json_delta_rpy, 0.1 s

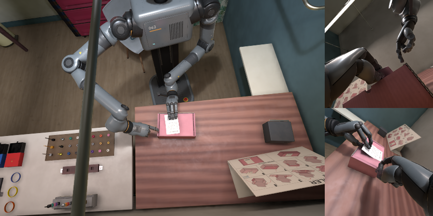R 531 -233 902, -2 7 -100, 41 91 5, 0, tips 35 78 95, 29 110 121, 6 40 65, -13 38 59. L 489 -82 902, 93 -17 -31, -31 5 -95, 0, tips 17 -34 124, 23 -45 123, 6 -49 124, -13 -48 120. Base. Camera 782 -101 1858, -35 -1 -94, 22 97 -10

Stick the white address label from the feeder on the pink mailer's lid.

{"right": {"position": {"x": 0.2, "y": 2.8, "z": 0.8}, "rotation": {"roll": -0.4, "pitch": 0.2, "yaw": 0.0}}, "left": {"thumb": {"thumb_x": -0.8, "thumb_y": 1.9, "thumb_z": 0.4}, "index": {"index_x": 0.9, "index_y": -2.6, "index_z": 0.5}}}
